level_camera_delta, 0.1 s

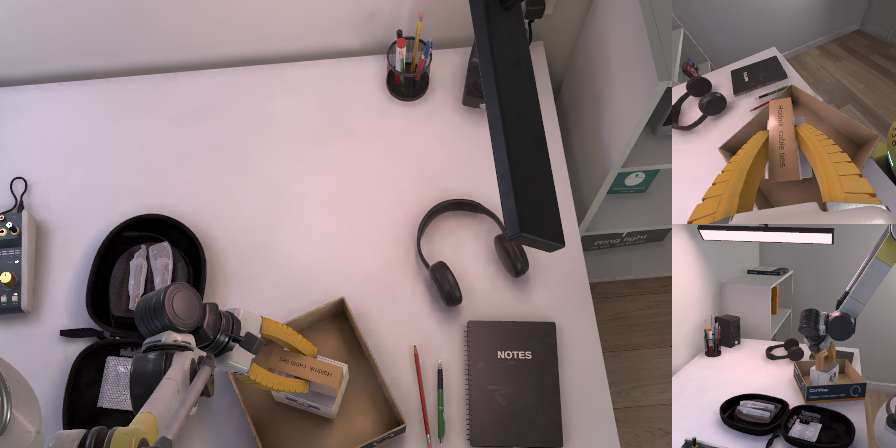R -97 1415 334, 68 71 -15, -23 1 -97, 33. Camera 1553, -3 93 38, 100 4 0

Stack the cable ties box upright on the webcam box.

R500504500500500500496
